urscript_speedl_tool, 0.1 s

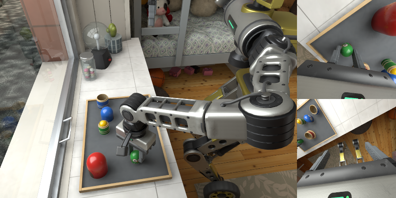R 23 282 792, 0 100 0, 8 0 100, 110. L -25 572 374, 0 100 0, -83 0 56, 36. Base. Camera 612, 2 66 75, 100 -3 0

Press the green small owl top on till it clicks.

speedl(in_tool([0.000, 0.000, 0.000, 0.00, 0.00, 0.00]), a=5) # right
rq_move(0) # right
speedl(in_tool([-0.027, 0.192, -0.083, 0.00, 0.00, 0.00]), a=5) # left
rq_move(201) # left
set_base([0.000, 0.000, 0.00])
